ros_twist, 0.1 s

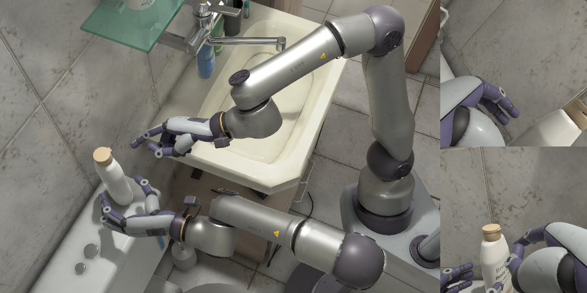R 565 -307 165, 63 27 -73, 55 -82 17, 0, tips 36 86 104, 29 124 133, 6 28 83, -11 25 77. L 668 -297 109, 28 -95 -14, -96 -28 -1, 71, tips 17 -8 137, 26 -95 138, 6 -95 138, -16 -96 134. Camera 572 193 1055, -14 -49 -86, -95 30 -2

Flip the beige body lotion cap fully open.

right_twist: {linear: {x: 0.063, y: 0.003, z: -0.005}, angular: {x: 0.03, y: -0.02, z: -0.04}}
right_gripper: {position: 0.000}
right_thumb: {thumb_x: 0.000, thumb_y: 0.000, thumb_z: 0.000}
right_index: {index_x: 0.000, index_y: 0.000, index_z: 0.000}
right_middle: {middle_x: 0.000, middle_y: 0.000, middle_z: 0.000}
right_ring: {ring_x: 0.000, ring_y: 0.000, ring_z: 0.000}
left_twist: {linear: {x: 0.032, y: -0.101, z: -0.019}, angular: {x: 0.00, y: 0.00, z: 0.00}}
left_gripper: {position: 0.068}
left_thumb: {thumb_x: -0.001, thumb_y: -0.047, thumb_z: 0.000}
left_index: {index_x: 0.001, index_y: 0.021, index_z: 0.000}
left_middle: {middle_x: 0.000, middle_y: 0.010, middle_z: 0.000}
left_ring: {ring_x: 0.005, ring_y: 0.029, ring_z: 0.000}
